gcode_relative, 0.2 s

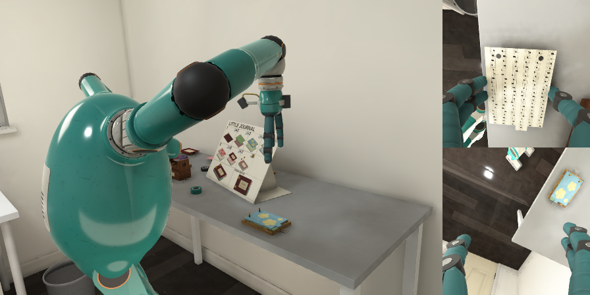R 310 -384 325, 1 0 -100, 68 73 1, 126, tips 0 -75 146, 12 74 147, -12 74 147. L 184 558 26, -5 -2 -100, 96 26 -5, 83, tips 0 52 145, 12 -48 146, -12 -48 147. Base. Camera -166 -1067 539, 43 87 -24, 89 -45 -6

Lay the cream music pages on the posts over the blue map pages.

T2 G91 G1 X-0.1 Y-1.0 Z17.0 A0.0 B0.0 C0.0 S68.1
